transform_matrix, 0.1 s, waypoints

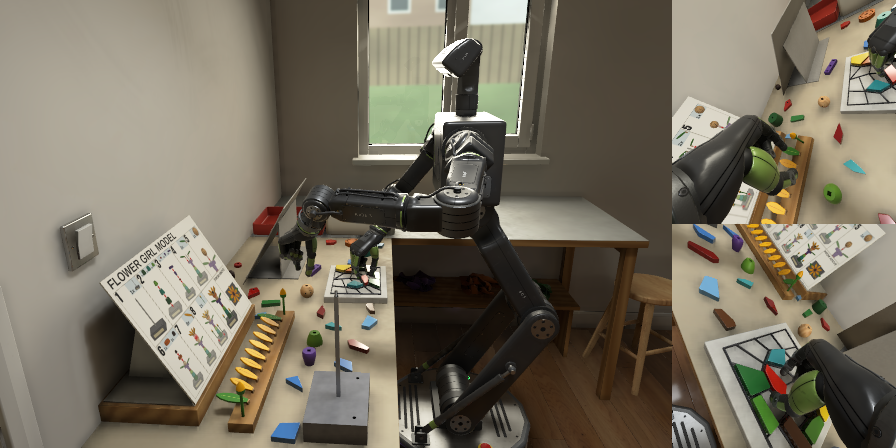R 318 88 816, 0 0 -100, 84 54 0, 15, tips 16 25 125, 15 68 126, 7 43 73, -10 41 65, -21 40 59. L 459 384 960, 0 0 -100, -68 73 0, 17, tips 15 -24 124, 15 -70 125, 7 -44 74, -9 -40 66, -21 -39 59. Base. Camera 249 1473 1438, 11 -94 -31, -99 -11 -2
right matrix: -0.542 0.840 -0.001 0.318 0.840 0.542 0.000 0.088 0.000 -0.001 -1.000 0.816; gripper: 0.015; thumb: 0.016 0.025 0.125; index: 0.015 0.068 0.126; middle: 0.007 0.043 0.073; ring: -0.010 0.041 0.065; little: -0.021 0.040 0.059
left matrix: -0.732 -0.681 0.004 0.459 -0.681 0.732 0.004 0.384 -0.006 0.000 -1.000 0.960; gripper: 0.017; thumb: 0.015 -0.024 0.124; index: 0.015 -0.070 0.125; middle: 0.007 -0.044 0.074; ring: -0.009 -0.040 0.066; little: -0.021 -0.039 0.059
base: 0.000 0.000 0.000

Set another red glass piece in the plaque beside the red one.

right matrix: -0.550 0.835 0.008 0.325 0.835 0.550 0.002 0.072 -0.003 0.008 -1.000 0.844; index: 0.015 0.069 0.126; little: -0.021 0.039 0.060
left matrix: -0.732 -0.682 -0.001 0.459 -0.682 0.732 0.003 0.384 -0.001 0.003 -1.000 0.960; thumb: 0.015 -0.023 0.124; index: 0.015 -0.069 0.125; middle: 0.006 -0.044 0.074; ring: -0.010 -0.040 0.065
